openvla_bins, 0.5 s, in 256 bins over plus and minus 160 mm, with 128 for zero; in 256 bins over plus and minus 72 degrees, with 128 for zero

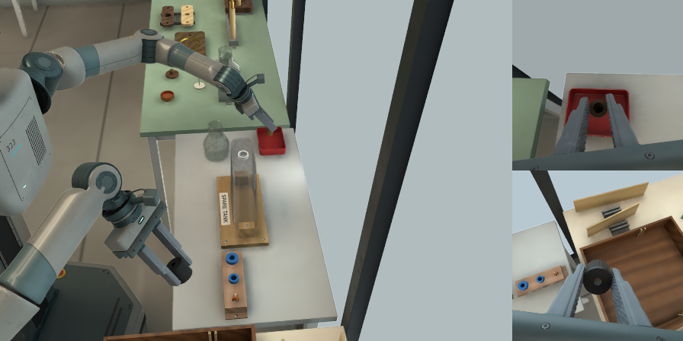R -158 204 1097, 50 71 49, -38 69 -61, 40. L 51 -160 1868, 54 49 69, 28 67 -69, 27. Camera 1272, 1 -72 -69

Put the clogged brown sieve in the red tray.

128 128 128 128 128 128 57 128 149 148 128 128 128 45
